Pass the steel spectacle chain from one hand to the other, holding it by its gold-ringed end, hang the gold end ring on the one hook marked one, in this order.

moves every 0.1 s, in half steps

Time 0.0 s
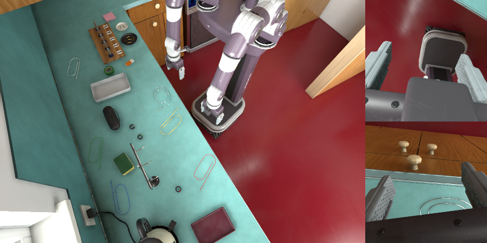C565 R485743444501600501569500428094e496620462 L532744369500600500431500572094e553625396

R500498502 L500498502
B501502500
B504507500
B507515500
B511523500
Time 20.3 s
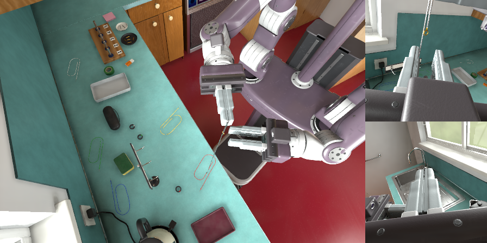C565 R521597293503504400400501497000e570580395 L526618293401500513513500599021e630582322

hold
hold
hold
hold
hold
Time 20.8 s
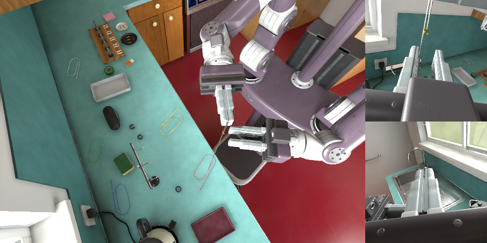C565 R521597293503504400400501497000e570580395 L525618293401500513513500599021e630582322

hold
hold
hold
Re504512504 L499496510e508508508
L495494520e511508511
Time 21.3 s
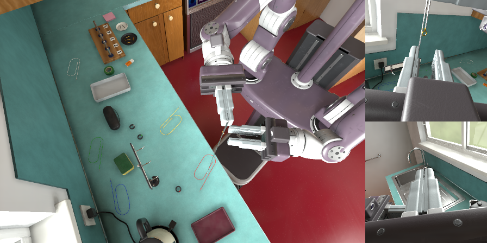C565 R521597293503504400400501497000e570581395 L525618294401500513513500599021e630583323

L489494525e506502506
L483494523e494492500
R502500502e500496500 L477498515e484492493
Re502506502 L472500503
L472498492
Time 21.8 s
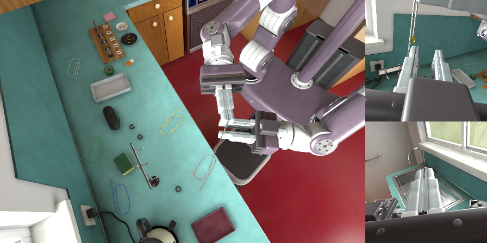C565 R521597293503504400400501497000e570582395 L519617298401500513513500599021e628583323

L477496483
L489496481500496500500
L497494480500494500500
L503488486500492500500
L506480492500490500500
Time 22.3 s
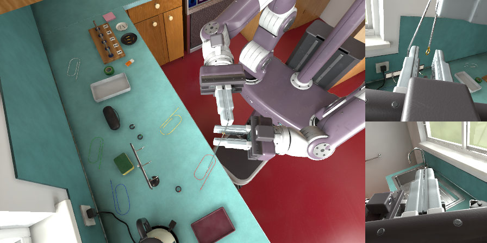C565 R521597293503504400400501497000e570582395 L516615293400500508508500600021e625583321

L508472498500488500500
L508468500500490500500
L506470502500490500500
L506474500500492500500
L506478500
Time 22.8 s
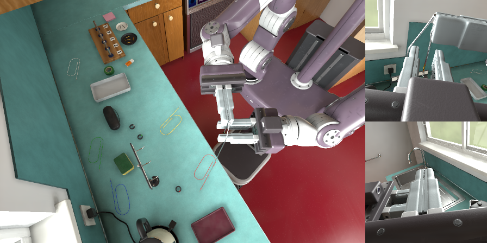C565 R521597293503504400400501497000e570582395 L517608292400500500500500600021e631582325

Re500502500 L504484500500498500500e506490504
L502490500500498500500
L500494502
hold
hold
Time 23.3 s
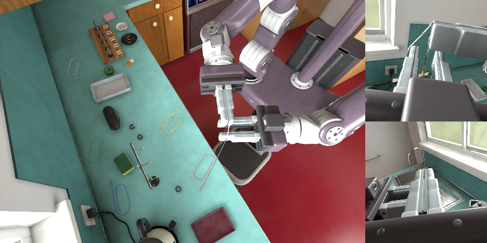C565 R521597293503504400400501497000e570583395 L517606292400500499499500600021e632581325

hold
L502498500
hold
hold
hold
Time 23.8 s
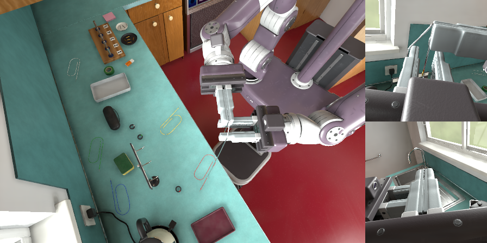C565 R521597293503504400400501497000e570583395 L518606292400500499499500600021e632581325

hold
hold
hold
hold
hold
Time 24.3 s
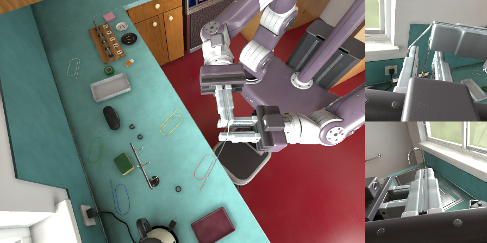C565 R521597293503504400400501497000e570583395 L518606292400500499499500600021e632581325

hold
hold
hold
hold
hold
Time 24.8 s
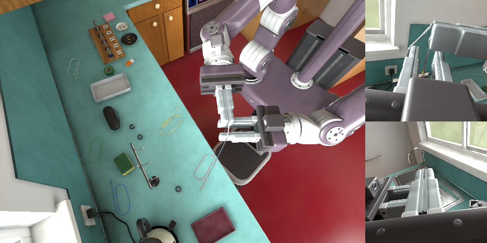C565 R521597293503504400400501497000e570583395 L518606292400500499499500600021e632581325

hold
hold
hold
hold
hold
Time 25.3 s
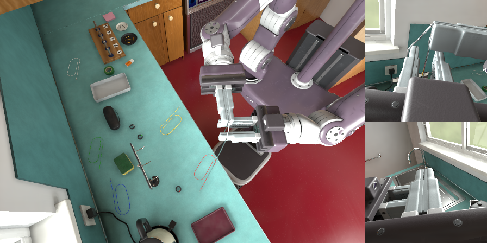C565 R521597293503504400400501497000e570583395 L518606292400500499499500600021e632581325

hold
hold
hold
hold
hold
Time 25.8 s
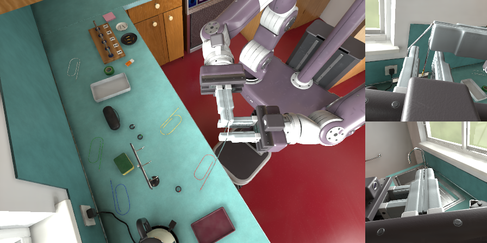C565 R521597293503504400400501497000e570583395 L518606292400500499499500600021e632581325

hold
hold
hold
hold
hold
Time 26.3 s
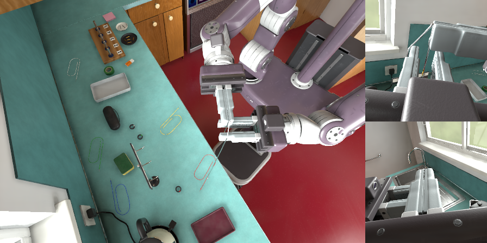C565 R521597293503504400400501497000e570583395 L518606292400500499499500600021e632581325

hold
hold
hold
hold
hold
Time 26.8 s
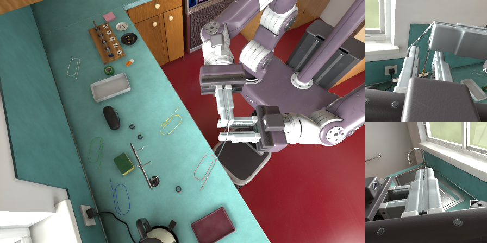C565 R521597293503504400400501497000e570583395 L518606292400500499499500600021e632581325

hold
hold
hold
hold
hold
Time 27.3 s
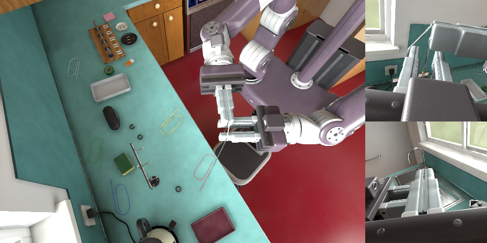C565 R521597293503504400400501497000e570583395 L518606292400500499499500600021e632581325

hold
hold
hold
L502498502
L504498504500510500500
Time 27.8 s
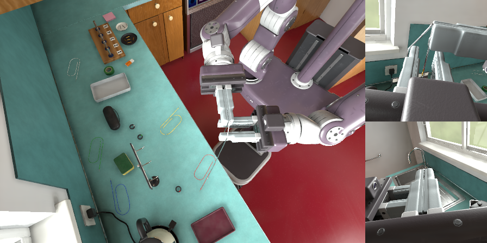C565 R521597293503504400400501497000e570583395 L518606292400500500500500600021e632581325

L504498504500522500500
L506498502500528500500
L506498502500530502500
L506500502500532502500
L508500502500532500500
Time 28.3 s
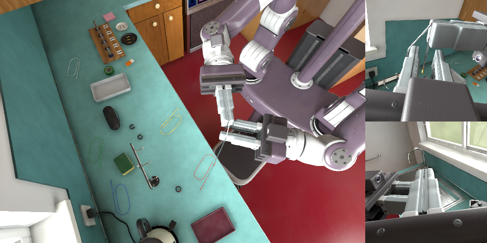C565 R521597293503504400400501497000e570583395 L519606293404500527527500596021e626581319

L508498502500528500500
L506498502500522500500
L504498502500512500500
hold
hold
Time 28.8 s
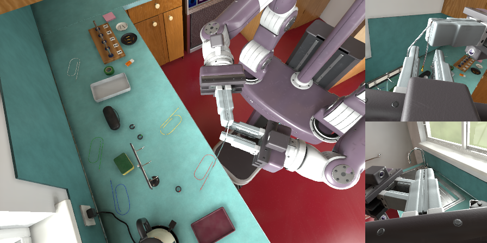C565 R521597293503504400400501497000e570583395 L520606293408500539539499592021e622583314

hold
hold
hold
hold
L498498502500500502493
